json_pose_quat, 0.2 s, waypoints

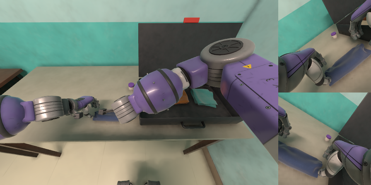R 420 62 76, 1 6 -100, 100 -8 1, 44, tips 15 18 125, 21 76 125, 4 76 126, -13 77 122. L 418 244 71, 0 -7 -100, -99 13 -1, 44, tips 15 -17 124, 21 -76 126, 4 -76 125, -12 -77 122. Base. Head 0 49. Camera 162 0 519, 66 0 -75, 0 -100 0
{"right": {"position": [0.420, 0.062, 0.076], "rotation": [0.020, -0.733, -0.679, -0.026], "gripper": 0.044, "thumb": [0.015, 0.018, 0.125], "index": [0.021, 0.076, 0.125], "middle": [0.004, 0.076, 0.126], "ring": [-0.013, 0.077, 0.122]}, "left": {"position": [0.418, 0.244, 0.071], "rotation": [0.022, 0.658, -0.752, 0.025], "gripper": 0.044, "thumb": [0.015, -0.017, 0.124], "index": [0.021, -0.076, 0.126], "middle": [0.004, -0.076, 0.125], "ring": [-0.012, -0.077, 0.122]}, "base": [0.000, 0.000, 0.000], "head": [0.001, 0.852]}

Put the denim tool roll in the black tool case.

{"right": {"position": [0.420, 0.061, 0.065], "rotation": [0.020, -0.734, -0.679, -0.028], "gripper": 0.043}, "left": {"position": [0.419, 0.244, 0.065], "rotation": [0.021, 0.659, -0.751, 0.025], "gripper": 0.043}}
